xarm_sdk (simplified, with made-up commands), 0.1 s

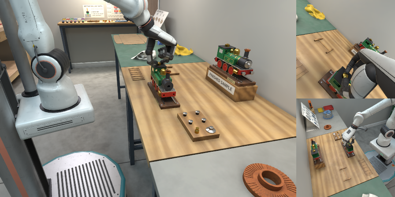R 507 -95 971, 0 1 -100, 100 2 0, 4, tips 22 47 154, 26 83 156, 9 62 95, -14 58 84, -30 58 76. Base. Camera 89 -829 1260, 39 79 -48, 90 -44 1
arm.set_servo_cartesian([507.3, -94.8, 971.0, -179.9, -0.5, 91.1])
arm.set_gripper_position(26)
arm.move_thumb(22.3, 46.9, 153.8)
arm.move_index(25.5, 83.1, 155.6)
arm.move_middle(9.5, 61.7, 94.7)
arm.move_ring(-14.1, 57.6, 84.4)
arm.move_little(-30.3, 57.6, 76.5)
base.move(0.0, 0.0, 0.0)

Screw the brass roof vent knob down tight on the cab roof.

arm.set_servo_cartesian([506.7, -94.9, 969.7, -180.0, 0.0, 86.1])
arm.set_gripper_position(0)
arm.move_thumb(25.9, 61.2, 148.4)
arm.move_index(28.5, 69.2, 148.7)
arm.move_middle(9.5, 61.7, 90.7)
arm.move_ring(-14.1, 58.6, 80.4)
arm.move_little(-30.3, 58.6, 73.5)
base.move(0.1, 0.1, 0.0)
